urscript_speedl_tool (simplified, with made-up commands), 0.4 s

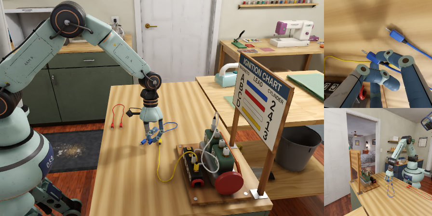R -47 608 800, 1 98 -21, 54 17 82, 18, tips 0 28 103, 11 -2 143, -11 -2 144. Base. Camera 1514, 0 50 87, 100 1 0

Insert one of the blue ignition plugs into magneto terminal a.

speedl(in_tool([-0.069, -0.047, -0.081, -0.80, -0.40, 0.60]), a=5)
rq_move(218)
set_thumb([0.000, 0.000, 0.000])
set_index([0.000, 0.000, 0.000])
set_middle([0.000, 0.000, 0.000])
set_base([0.000, 0.000, 0.000])
